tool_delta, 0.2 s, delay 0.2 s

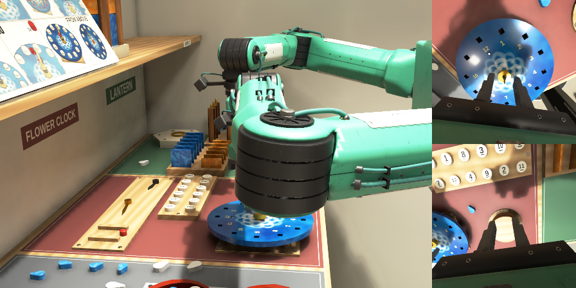R 49 322 1143, 1 100 0, 16 0 99, 30. L 73 366 909, 0 100 0, 80 0 60, 36. Base. Camera 435, -1 26 96, 100 3 0

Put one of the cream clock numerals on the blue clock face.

R556437542500501500500 L471455468501500474500 B500500500
